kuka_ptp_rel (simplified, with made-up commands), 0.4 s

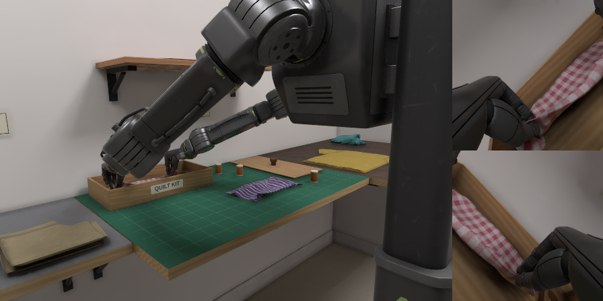R joints 66 3 -99 44 11 -31 85, 708 14 52, 36 7 -93, 91 19 37, 0, tips 10 29 106, 16 39 104, 4 40 106, -11 38 102, -23 40 92. L joints 44 26 -48 58 33 -23 16, 710 201 51, 36 -9 -93, -90 21 -37, 0, tips 12 -29 104, 15 -39 104, 3 -36 104, -11 -39 103, -23 -40 92. Torso joints 775. Base. Camera -240 573 336, 74 -65 -19, -67 -75 -2

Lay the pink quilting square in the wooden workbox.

R: PTP_REL {A1 -1.14, A2 1.51, A3 -0.31, A4 4.30, A5 3.79, A6 -3.16, A7 -2.44}
L: PTP_REL {A1 -2.30, A2 1.49, A3 -0.25, A4 3.59, A5 -0.04, A6 -4.62, A7 1.21}
